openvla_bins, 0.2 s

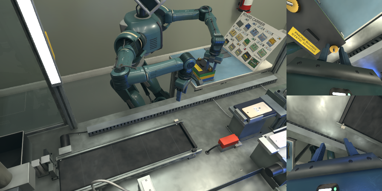R 197 -3 1061, 0 72 69, -55 58 -61, 60. L 445 -175 1367, 1 72 69, 85 36 -39, 32. Base. Camera 894, -1 -72 -69

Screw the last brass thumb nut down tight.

128 128 128 128 128 128 139 128 128 128 127 65 70 74 128 128 128
